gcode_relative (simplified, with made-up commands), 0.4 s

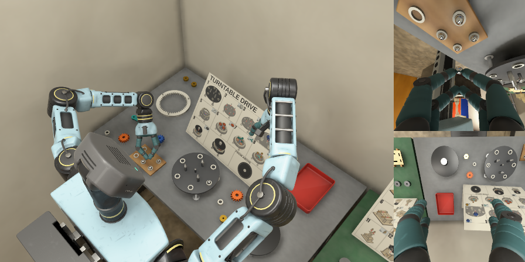R 554 -118 379, 0 0 -100, 0 100 0, 112, tips 19 -66 131, 19 66 131, -19 66 131, -19 -66 131. L 351 293 102, -45 -51 -73, 75 -66 0, 10, tips 18 12 131, 19 -14 130, -19 -7 131, -19 7 131. Base. Camera -69 -455 1310, 42 45 -79, 70 -71 -4

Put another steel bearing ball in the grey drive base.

T2 G91 G1 X7.7 Y-60.8 Z5.2 A-0.3 B0.0 C-12.5 S0.0
